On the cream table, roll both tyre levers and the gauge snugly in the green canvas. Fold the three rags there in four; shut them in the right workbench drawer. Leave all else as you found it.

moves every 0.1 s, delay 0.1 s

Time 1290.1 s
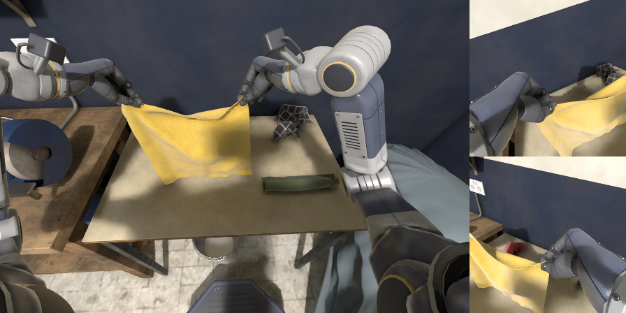C550 R503565350448584515486474596000t513539625i520549625m504549626r487547621l472549609e574596309 L440565346543588522496526404000t514457624i523453625m504452626r487453622l472451609e384591277 E497550

hold
hold
hold
hold
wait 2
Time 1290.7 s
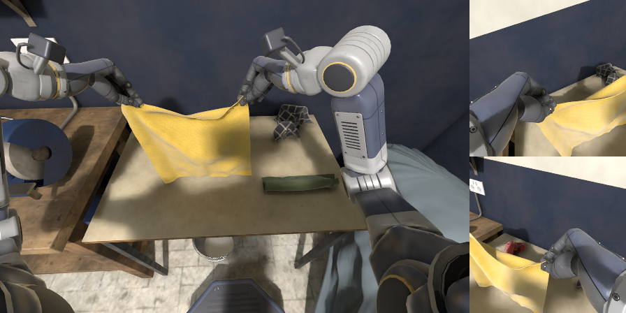C550 R503565350448584515486474596000t513539625i520549625m504549626r487547621l472549609e574596309 L440565346543588522496526404000t514457624i523453625m504452626r487453622l472451609e384591277 E497550

hold
hold
hold
R501500493500501500500 L499499492499499500500
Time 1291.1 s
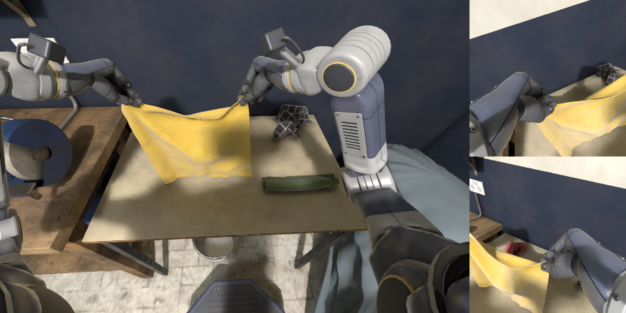C550 R503565349448584515486474596000t513539625i520549625m504549626r487547621l472549609e573596309 L440565346543588522496526403000t514457624i523453625m504452626r487453622l472451609e384591277 E497550

R501501486499502500500 L498499485
R501501483498502500500 L498499483499498501500
R500501483498502500500 L498499483498498501500
R501502483 L498499484498498501500
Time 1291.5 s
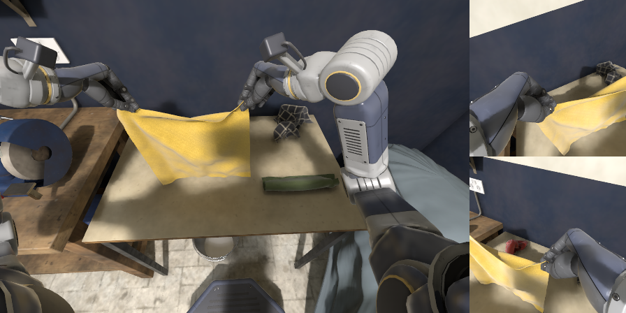C550 R503566344448584515489476597000t513539625i520549625m504549626r487547621l472549609e573596309 L439565340541589521499524403000t514457624i523453625m504452626r487453622l472451609e382591275 E497550

R501502484499502500500e503498500 L499499484498498501500
R501501484498502500500e507493501 L499498483498498501500
R501501483e512489500 L498498483498499501500
R501501483499501500500e515487499 L498499483498499501500
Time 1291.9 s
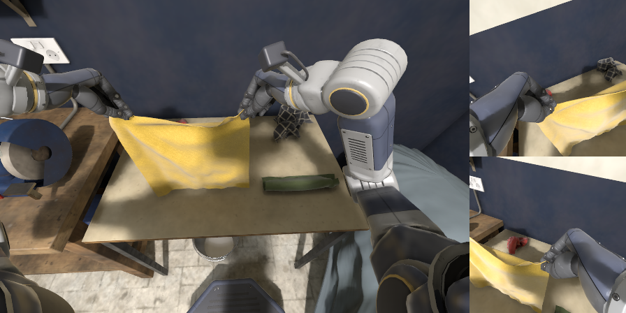C550 R503567337448585514491478597000t513539625i520549625m504548626r487547621l472549609e576594309 L437565333540590520501521402000t514457624i523453625m504452626r487453622l472451609e381590273 E497550

R501501484498502500500e515486500 L498499484498498501500
R501502484498502500500e514485500 L499499484498498501500e491491488
R501502484498502500500e514485499 L499499484498498501500e487488482
R500501483e513483499 L498499483e491490483
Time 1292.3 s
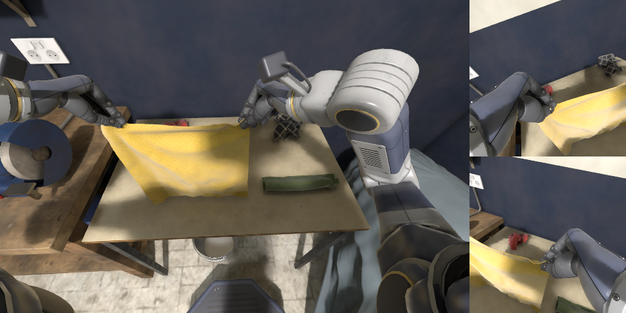C550 R502568330449585513494481598000t513539625i520549625m504548626r487547621l472549609e582587309 L436565326538591519504519402000t514457624i523453625m504452626r487453622l472451609e377586267 E497550

R501501484499501500500e512483499 L498499484499499501500e493491485
R501502489499501500500e510487499 L499500489499499501500e494492487
R501502494e508492498 L500501494e496494489
R501502497e506495497 L501501496
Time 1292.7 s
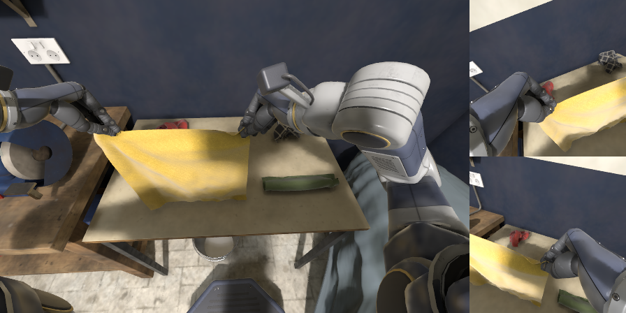C550 R502569325449585513495482598000t513539625i520549625m504548626r487547621l472549609e587581308 L435565322537591518505517402000t514457624i523453625m504452626r487453622l472451609e374583261 E497550

R501502498e507494496 L501502498
R501505505498500500500 L500506505498500500500
R500509512497500499500 L500509512497500500500
R500511517496500499500 L500511516496500500500
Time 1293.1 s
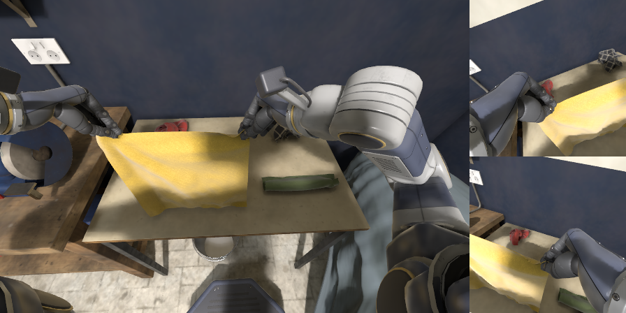C550 R502573329450586510495485599000t513540625i520549625m504548626r487547621l472549609e589582307 L435569325537592515505514401000t514457624i523453625m504452626r487453622l472451609e374584262 E497550

R500511517496500500500 L500511517496500500500
R500511516497500500500 L499510517497500500500
R500511516497500500500 L499510516497500500500
R499513518496500499500 L499514518496500500500
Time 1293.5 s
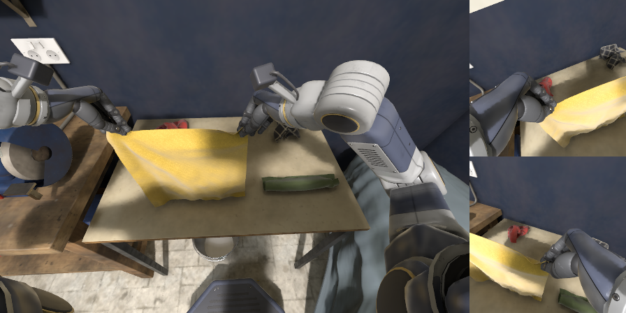C550 R502578336450586505495491600000t513540625i520549625m504548626r487547621l472549609e589587305 L435574333537592509505508400000t514457624i523453625m504452626r487453622l472451609e376586266 E497550

R499517520495500498500 L500517520495500501500e503501509
R499519521494500497500 L500518521494500501500e503499510
R499518521494501497500 L499518521494500501500e505500512
R499518521495501498500 L499519521495499501500e505503510
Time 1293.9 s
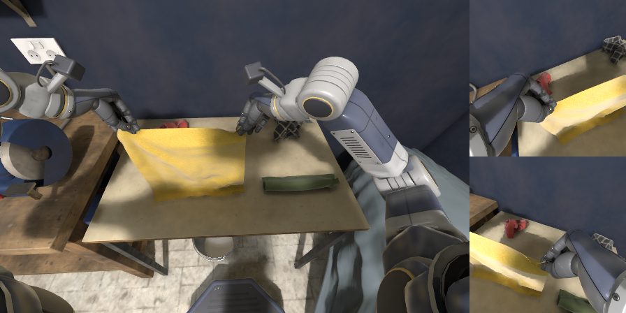C550 R501586346453588497495501600000t513540625i520549625m504549626r487547621l472549609e587589305 L435582342536593500504499400000t514457624i523453625m504452626r487453622l472451609e378586270 E497550

R499518520495500498500 L500519520495499501500e506501512
R499518520495500497500e491506503 L499518520495500501500e506500513
R499518520495500497500 L499518521495500501500
R499518520496500498500 L499518520496500501500e510506514
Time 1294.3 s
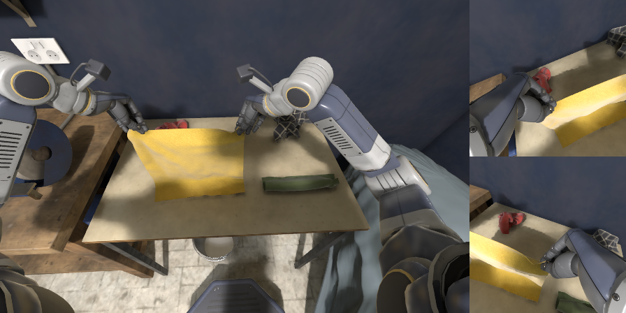C550 R501593354456590490495508600000t513540625i520549625m504549626r487547621l472549609e584591306 L434590350535593494505492400000t514457623i523453625m504452626r487453622l472451609e381586275 E497550

R500517519498500498500t504524490 L500517519498500501500
R500517518499500498500 L500517518498500501500
R499517518499500498500 L499518518498500501500
R499518518498500498500 L499518518498499501500
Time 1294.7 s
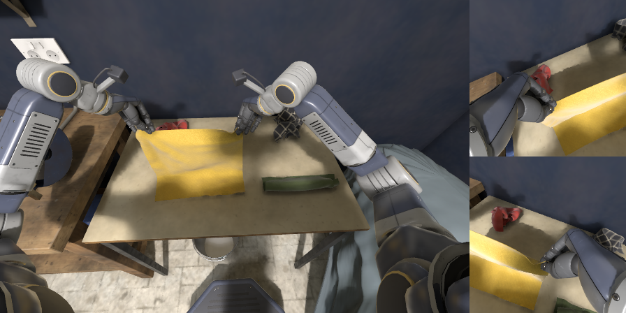C550 R500603364460591487495512599000t513540625i520549625m504549626r487547621l472549609e581592307 L434599360534594489505487401000t514457623i523453625m504452626r487453622l472451609e384589280 E497550

R499518518498500498500 L499518518
R500517518498500498500 L499517519499500501500
R500517518498500498500 L500517518498500501500
R499517518 L500517518498500501500
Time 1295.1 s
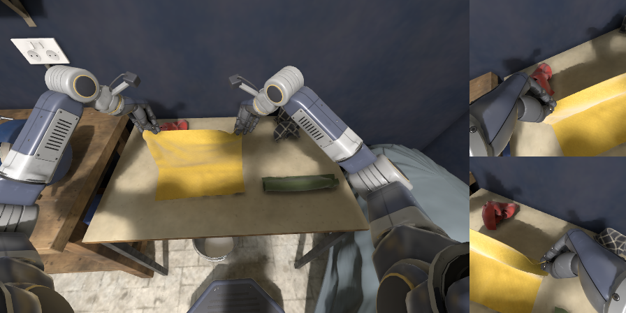C550 R500611372462591483495516599000t513540625i520549625m504549626r487547621l472549609e577593308 L433607368533593486505484401000t514457623i523453625m504452626r487453622l472451609e388590284 E497550

R499516517499500499500e492497505 L499517517498500501500
R500510510499500499500 L500510510499500501500
R501502503
hold
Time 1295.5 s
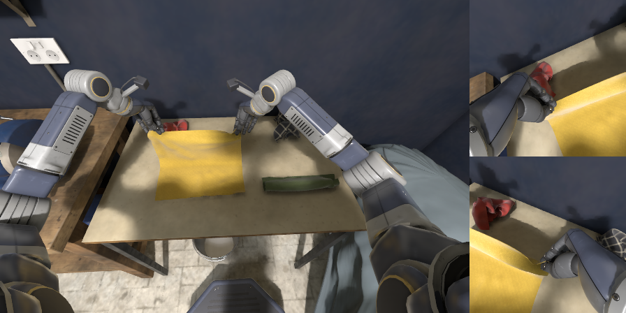C550 R500615376463591482495517598000t513540625i520549625m504549626r487547621l472549609e575592309 L433611372532594485505482402000t514457623i523453625m504452626r487453622l472451609e390590287 E497550

L500498498
hold
hold
hold
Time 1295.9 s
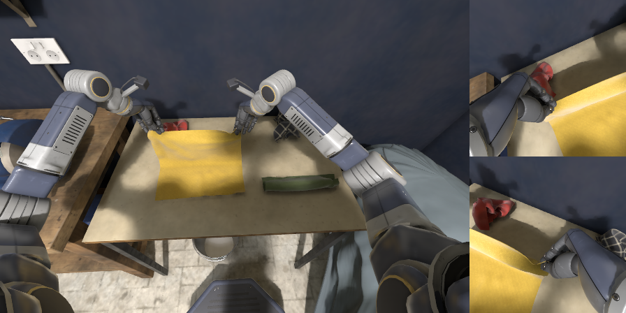C550 R500614376463591482495517598000t513540625i520549625m504549626r487547621l472549609e575592310 L433611372532594485505482402000t514457623i523453625m504452626r487453622l472451609e390590287 E497550

hold
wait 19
R501500498501500500500 L501500497501500500500
R501503491505500500500 L501504490505500501500
R502507483509500500500 L501507481509500501500e491519475
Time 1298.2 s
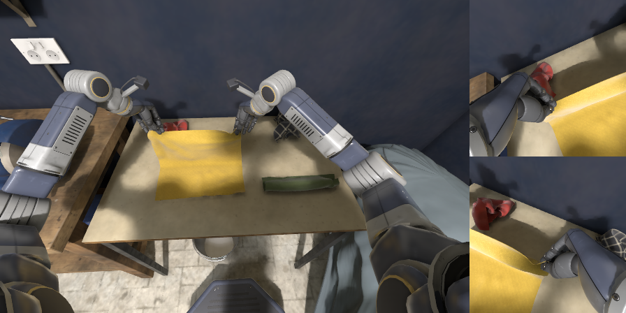C550 R500615374463592485495514599000t513540625i520549625m504549626r487547621l472549609e576594308 L433612371531594488505485401000t514457623i523453625m504452626r487453622l472451609e390592284 E497550

R503508479511501500500 L501508476511500501500e492523469
R502507479511500501500 L502509476512500501500e496526467
R502508480511500501500 L502509477512500500500
R503510481511500500500 L502510478511500501500
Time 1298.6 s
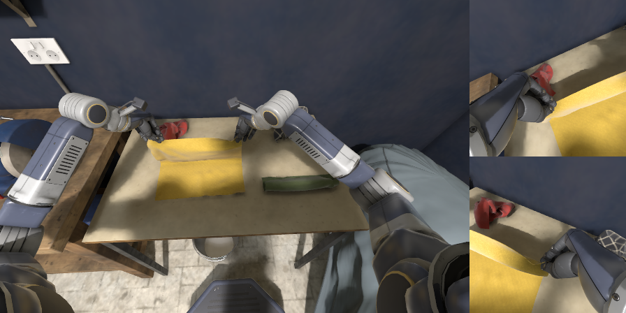C550 R500618368463593499495499600000t513540625i520549625m504548626r487547621l472549609e582603300 L434616363531595503505501400000t515457623i523453625m504452626r487453622l472451609e387603270 E497550

R503514480511500500500 L502515477511500502500
R503518478511500499500 L502519475511500502500
R503519476511500499500e506526466 L502520474511500503500e520532455
R503519477512500499500e504525463 L501521474511499503500e526530453
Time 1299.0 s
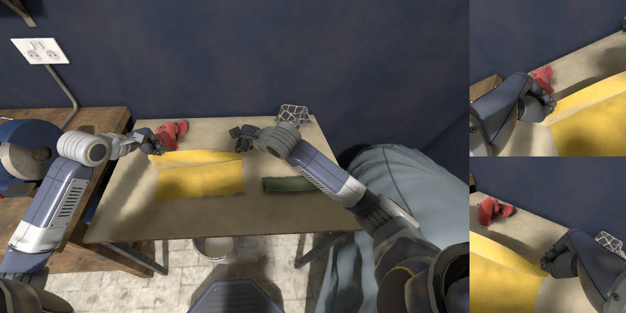C550 R501625359463592515495482598000t513540625i520549625m504548626r487547621l472549609e585614286 L434623353528594519505518402000t515457624i523453625m504452626r487453622l472451609e394618251 E497550

R503520478511500499500e501526459 L501521475511499503500
R503519479511500499500e498524456 L501520476510500503500
R503517481510501499500e496520460 L501517480509500503500e533515458
R502515484508501498500e496515466 L500515484508499503500e500493463
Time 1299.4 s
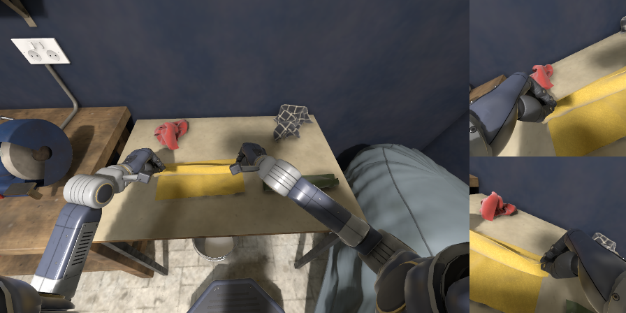C550 R502633351464588530495466594000t513540625i520549625m504548626r487547621l472549609e584625268 L435631344525591535505534406000t515457624i523453625m504452626r487453622l472451609e409628230 E497550

R502514486508501497500e496510470 L499516485507498503500e461466468
R502514487508502497500 L499518483506498503500e447453475
R502514487507502497500 L499518483506499503500e455456484
R503513488506501497500 L499516484506500502500e467463490
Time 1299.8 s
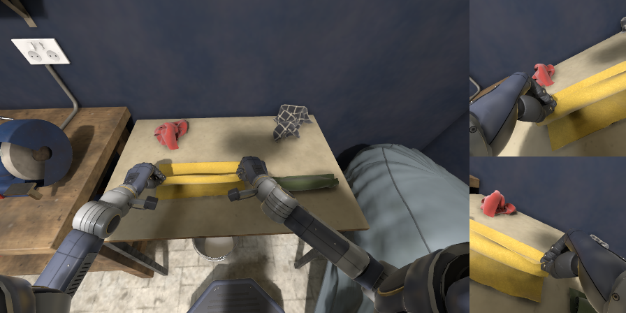C550 R502639345468585542496455589000t513540625i520548625m504548626r487547621l472549609e583628256 L435638338520587546506545411000t515457624i523453625m504452626r487453622l472451609e393613219 E497550

R503510491505501498500 L500512488504500501500e479475496
L500506494501500501500e490488500
L498503498500500501500e495495501
Le497497501
